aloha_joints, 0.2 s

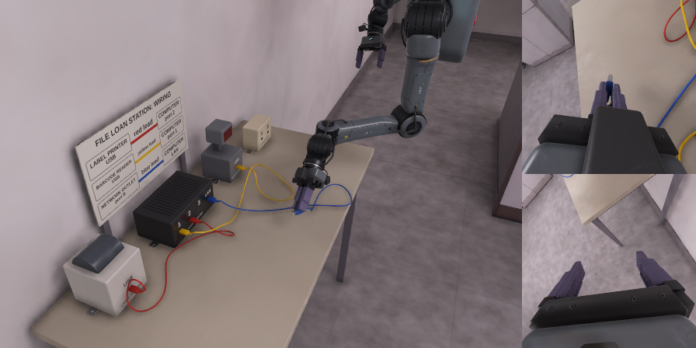R joints 33 92 -60 132 -48 17 -121, 269 -266 1007, -5 62 -79, 92 -27 -27, 94. L joints -6 -9 34 101 58 -32 -38, 265 615 864, 0 82 -58, 83 -33 -46, 12. Torso joints 510. Base. Camera -46 1593 1708, 34 -74 -58, -91 -41 0
[-0.101, -0.162, 0.585, 1.766, 1.008, -0.562, -0.667, 0.13, 0.584, 1.610, -1.046, 2.308, -0.841, 0.290, -2.116, 1.00, 0.510, 0.000, 0.000, 0.000]

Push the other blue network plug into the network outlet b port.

[-0.125, -0.161, 0.518, 1.750, 1.048, -0.473, -0.769, 0.00, 0.584, 1.610, -1.046, 2.308, -0.841, 0.290, -2.116, 1.00, 0.510, 0.000, 0.000, 0.000]
